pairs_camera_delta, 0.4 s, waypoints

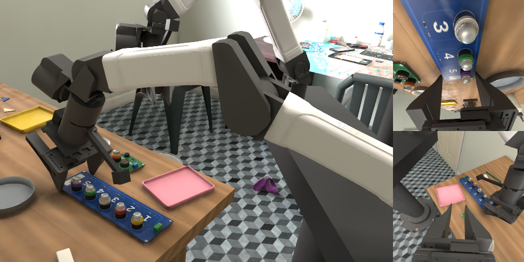R -72 -66 747, 9 91 -40, -95 -5 -31, 30. L -237 94 705, -45 64 63, -58 33 -75, 75. Camera 1212, 8 -89 -45

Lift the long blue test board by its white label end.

R: position x=+0 y=+0 z=+0 | L: position x=+0 y=+0 z=+0 rotation rx=+0.0 ry=-0.8 rz=-0.2 grip=-16
